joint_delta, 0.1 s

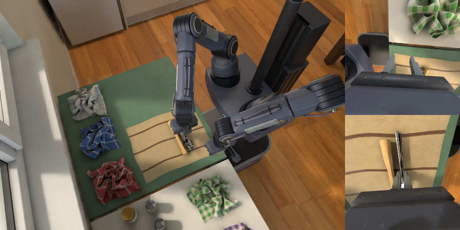R joints -28 50 17 87 -33 62 -27, 427 79 830, 0 0 -100, -100 4 0, 6. L joints 13 7 17 120 -26 58 -73, 353 240 879, 0 0 -100, 100 -3 0, 40. Torso joints 405. Base. Camera 651 490 1867, -19 -44 -88, -90 44 -3

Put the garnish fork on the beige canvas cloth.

R501504498501498494500494
